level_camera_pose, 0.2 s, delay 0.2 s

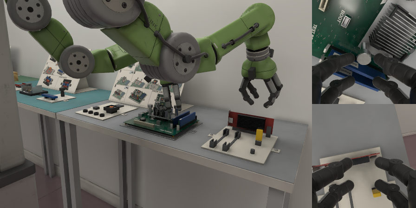R 337 172 741, 30 90 30, 71 0 -71, 30, tips 18 -23 147, 18 23 147, -18 23 147, -18 -23 147. L 72 234 870, 21 98 -2, 9 0 100, 25, tips 19 20 146, 18 -21 146, -18 -21 146, -18 21 146. Base. Camera 1192, 0 25 97, 100 -1 0
R584543435530590530571500429030t500500500i500500500m500500500r500500500 L518559467521598498509500600025t500500500i500500500m500500500r500500500 B500500500

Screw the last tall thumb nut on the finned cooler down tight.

Rt500499500i500501500 L518559468521598499505500600016t500496500i500505500m500504500r500496500
